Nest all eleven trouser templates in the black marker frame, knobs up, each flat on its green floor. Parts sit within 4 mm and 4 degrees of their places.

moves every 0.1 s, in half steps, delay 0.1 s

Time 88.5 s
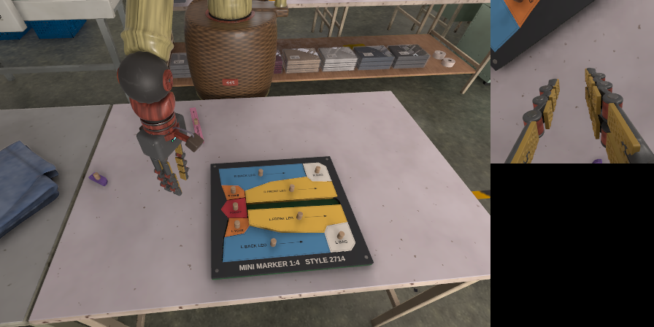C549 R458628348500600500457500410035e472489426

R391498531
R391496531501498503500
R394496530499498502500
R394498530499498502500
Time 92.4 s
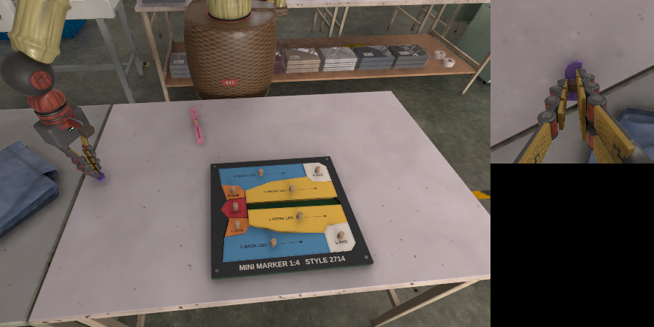C549 R398635363500600499463499407011e439497433

R567458495501492498500
R586470491503490499500
R599480489500490500500
R608490490500490500500
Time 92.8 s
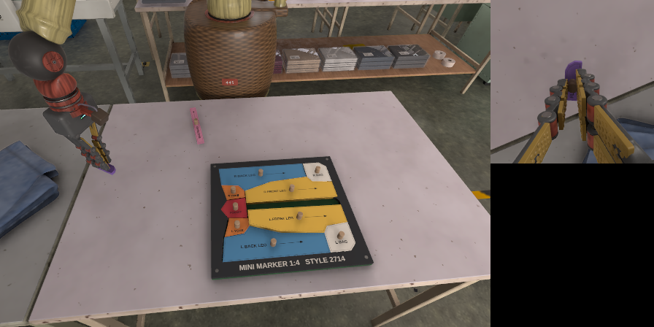C549 R412626361500600499469499405011e447489433

R608494490500490500500
R608496490501490498500
R607496487499490497500
R607496487499490497500
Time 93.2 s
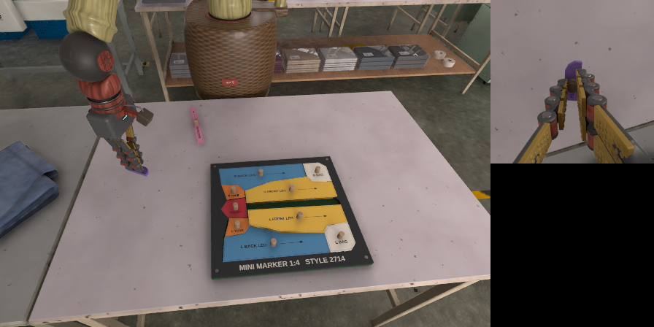C549 R435625359499600500476500403011e460484432

R608496490500490500500
R608496490500490500500
R606496489499490497500
R606498489499490497500
